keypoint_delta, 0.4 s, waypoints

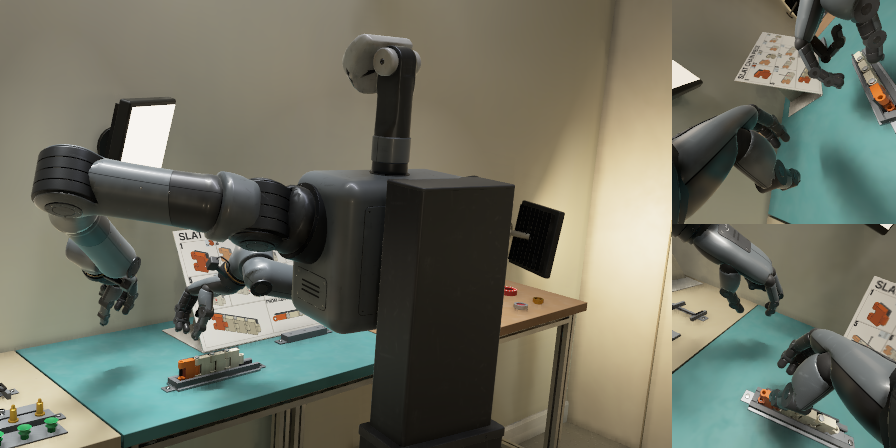R -274 542 1567, -26 94 -21, -66 -1 75, 34, tips 17 22 123, 26 72 124, 6 72 125, -13 40 67. L -434 519 1577, -23 94 26, -35 17 -92, 45, tips 17 -16 124, 26 -77 125, 6 -78 125, -13 -41 66. Camera 1504, 1 19 98, 100 -6 0

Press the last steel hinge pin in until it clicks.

R499514500497501503503501497t500500500i500500500m500500500r500500500 L500500500t500500500i501500500m500500500r500500500
